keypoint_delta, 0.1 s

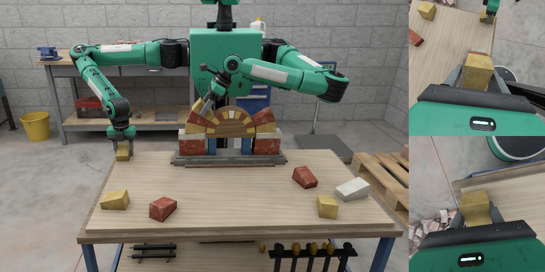R -343 623 1138, 0 100 1, 100 0 2, 52. L -5 412 1112, -54 84 -2, -3 0 100, 70. Base. Camera 661, 0 43 90, 100 0 0

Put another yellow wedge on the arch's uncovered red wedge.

R501467500510501500490500500 L511476499501500502499500501 B500500500
